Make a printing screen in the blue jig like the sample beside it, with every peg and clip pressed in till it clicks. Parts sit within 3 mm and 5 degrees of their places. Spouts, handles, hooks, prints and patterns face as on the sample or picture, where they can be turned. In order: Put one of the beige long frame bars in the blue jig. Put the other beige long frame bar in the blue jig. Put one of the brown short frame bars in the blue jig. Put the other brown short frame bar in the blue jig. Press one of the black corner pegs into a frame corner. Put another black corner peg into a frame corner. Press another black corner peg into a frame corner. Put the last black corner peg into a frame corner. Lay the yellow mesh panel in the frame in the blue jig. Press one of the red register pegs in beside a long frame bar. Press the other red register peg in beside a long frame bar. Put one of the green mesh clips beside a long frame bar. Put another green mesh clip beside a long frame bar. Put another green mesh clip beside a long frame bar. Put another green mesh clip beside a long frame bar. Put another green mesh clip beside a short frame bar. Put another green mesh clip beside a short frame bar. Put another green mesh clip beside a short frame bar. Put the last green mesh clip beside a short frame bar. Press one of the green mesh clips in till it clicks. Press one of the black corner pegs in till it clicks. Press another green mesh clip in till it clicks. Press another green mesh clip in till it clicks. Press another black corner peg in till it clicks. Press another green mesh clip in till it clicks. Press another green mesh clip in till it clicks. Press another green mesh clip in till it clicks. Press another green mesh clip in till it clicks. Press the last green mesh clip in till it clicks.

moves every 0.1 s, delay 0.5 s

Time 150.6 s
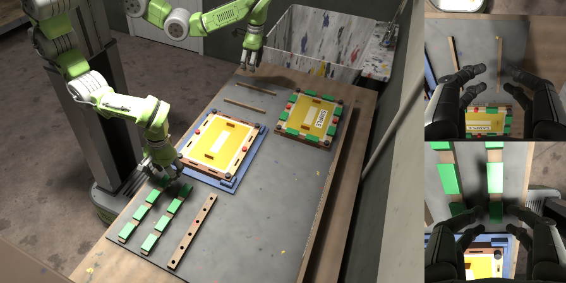C546 R464686395500600501411500545038t518473646i518527646m482527646r482473646e406640443 L540668521500600500545500589030t518523646i518477646m482477647r482523647e469631533

R498504500t500502500i500498500m500498500r500502500
R498508500t500507500i500492500m500496500r500507500
R498508500t500509500i500496500r500504500
R498505500t500504500i500496500m500496500r500504500
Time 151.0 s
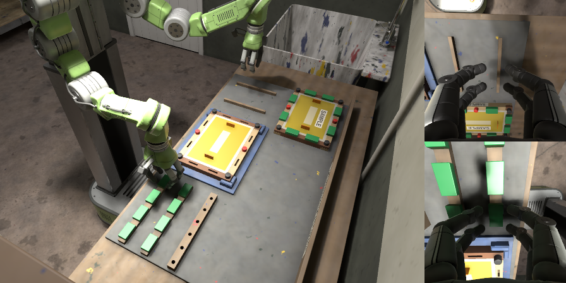C546 R464688395500600500411500545038t518473646i518527646m482527646r482473646e406641443 L540668521500600500545500589030t518523646i518477646m482477647r482523647e469631533

Rt500503500i500496500m500496500r500504500
Rm500496500
R499500501i500499500m500496500r500503500
Rt500507497i500489496m500490496r500510496
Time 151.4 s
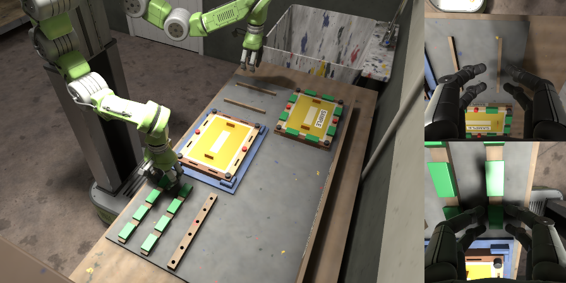C546 R464691395500600500411500545030t518477646i518523646m482524646r482477646e406642443 L540668521500600500545500589030t518523646i518477646m482477647r482523647e469631533

Rt500516494i500477490m500478491r500522491
Rt501522490i500468484m500470485r500530485
R499496500i500470485
R499490500m500472486
R499482500t500520491m500472487
